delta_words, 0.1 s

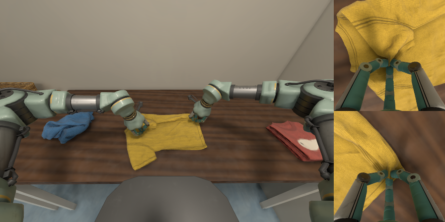R 169 468 476, -14 96 26, 96 7 28, 3, tips 0 -10 145, 8 6 145, -7 4 146. L -136 465 389, 14 96 26, 96 -19 22, 2, tips 0 9 145, 7 -5 145, -8 -3 146. Base. Head 0 40. Camera 1292, 0 65 76, 100 0 0

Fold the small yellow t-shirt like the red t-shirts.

R right 1 near 1 open 31t500484501i515507501m484509500 L left 1 near 2 open 32t500517501i516491502m485490500
